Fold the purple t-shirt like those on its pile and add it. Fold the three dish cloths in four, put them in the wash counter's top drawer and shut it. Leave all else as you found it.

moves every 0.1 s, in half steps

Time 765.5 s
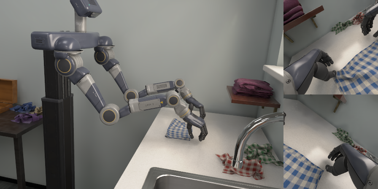C515 R573624537511599512598491485023t515528625i521565625m504566626r487566621l472568609e466598530 L584624595501596473412514545023t515472625i520434625m504434626r488434621l472432609e487600624

R487474486498500496500 L499474516500500496500
R483468484500500496500 L498468519498500496500
R480464481500500496500 L495464522498500496500
R475460481497500495500 L494460523498500496500
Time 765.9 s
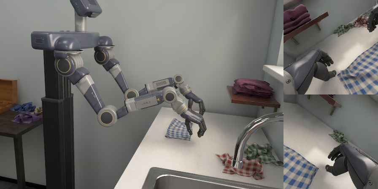C515 R569617533514598511598488485023t515528625i521565625m504566626r487566621l472568609e464600529 L584617599504596472412517545023t515472625i520434625m504434626r488434621l472432609e488600624

R473460482497500495500 L492460524498500496500
R474464484 L494462523500500496500
R478470486501500497500 L494468519
R482478491 L495478512499500498500
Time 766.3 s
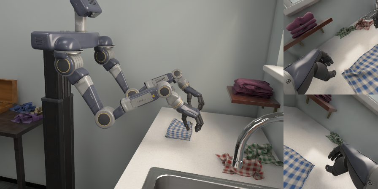C515 R565610530517598510598484485023t515528625i521565625m504566626r487566621l472568609e462601528 L583610604507596472413519545023t515472625i520434625m504434626r488434621l472432609e489599625

R488486495 L495486509
R493492499
hold
hold
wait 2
